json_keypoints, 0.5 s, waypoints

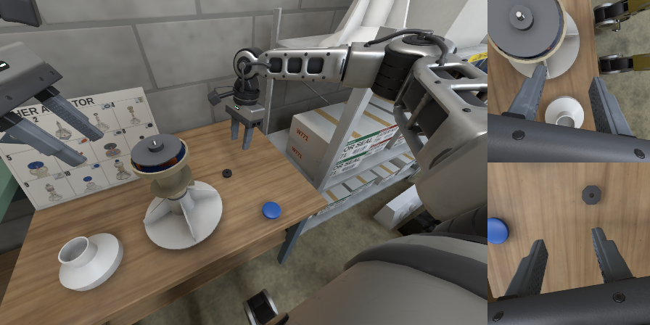R 500 -221 180, -3 15 -99, 98 17 -1, 48. L 406 83 346, -13 -36 -93, -93 36 -1, 46. Base. Camera 113 -37 516, 63 -32 -71, -45 -89 0
{"right": {"points": [503.6, -238.8, 298.3, 466.2, -226.5, 179.9, 533.2, -214.7, 179.5]}, "left": {"points": [421.0, 125.5, 457.1, 374.9, 94.8, 345.7, 436.7, 71.0, 346.3]}, "base": [0.0, 0.0, 0.000]}

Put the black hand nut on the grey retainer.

{"right": {"points": [538.1, -181.9, 170.5, 510.8, -202.2, 50.5, 565.1, -161.2, 50.5]}, "left": {"points": [354.2, 254.4, 431.9, 308.7, 227.7, 319.2, 370.5, 203.9, 319.3]}, "base": [-0.2, -0.1, 0.000]}
